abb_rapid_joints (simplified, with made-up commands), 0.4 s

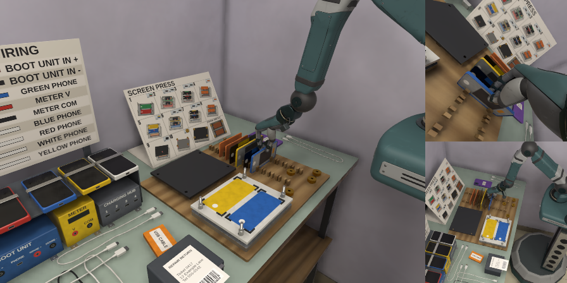R joints -3 45 126 -28 -7, 530 33 84, 1 -7 -100, 99 14 0, 1, tips 15 39 125, 24 54 126, 6 55 125. Torso joints 742. Base. Camera -31 735 563, 69 -56 -46, -63 -78 1
MoveAbsJ [-2.6,45.3,126.0,-28.3,-6.8], v10, fine, tool0;
g_MoveTo 0.7;
Set_thumb [15.2,38.7,124.6];
Set_index [24.3,54.2,126.1];
Set_middle [6.1,54.6,125.3];
Set_torso [742.4];
Set_base [0.0,0.0,0.0];

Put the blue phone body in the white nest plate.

MoveAbsJ [-5.1,33.2,128.9,-15.2,-4.4], v200, fine, tool0;
g_MoveTo 0.0;
Set_thumb [16.3,49.4,120.8];
Set_index [22.5,47.4,124.0];
Set_middle [5.7,50.8,123.7];
